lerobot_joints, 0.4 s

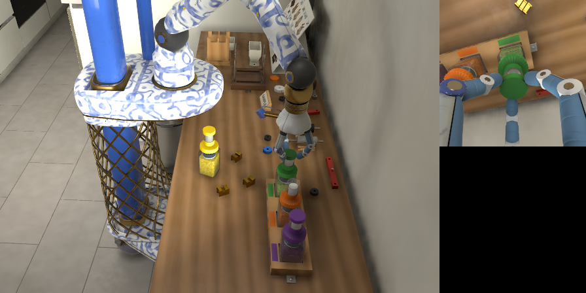R joints 30 41 -20 87 16 55 -101, 442 -361 182, 0 0 -100, 69 72 0, 37, tips 0 -24 145, 23 13 146, -25 13 146. Torso joints 579. Base. Camera 303 -1280 943, -5 77 -63, 100 7 1
{"j1.pos": 29.9, "j2.pos": 41.1, "j3.pos": -20.1, "j4.pos": 86.9, "j5.pos": 16.2, "j6.pos": 54.7, "j7.pos": -101.2, "grip.pos": 26, "thumb_x.pos": 0.0, "thumb_y.pos": -24.3, "thumb_z.pos": 144.7, "index_x.pos": 23.2, "index_y.pos": 13.0, "index_z.pos": 145.7, "middle_x.pos": -25.0, "middle_y.pos": 13.2, "middle_z.pos": 145.5, "t1.pos": 579.5, "forward.pos": 0.0, "left.pos": 0.0, "turn_left.pos": 0.0}

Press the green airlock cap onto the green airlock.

{"j1.pos": 24.6, "j2.pos": 35.4, "j3.pos": -22.2, "j4.pos": 92.3, "j5.pos": 15.7, "j6.pos": 55.0, "j7.pos": -99.2, "grip.pos": 39, "thumb_x.pos": 0.0, "thumb_y.pos": -36.5, "thumb_z.pos": 145.7, "index_x.pos": 30.8, "index_y.pos": 17.2, "index_z.pos": 146.8, "middle_x.pos": -30.6, "middle_y.pos": 17.5, "middle_z.pos": 146.5, "t1.pos": 580.3, "forward.pos": -0.1, "left.pos": -0.1, "turn_left.pos": 0.0}
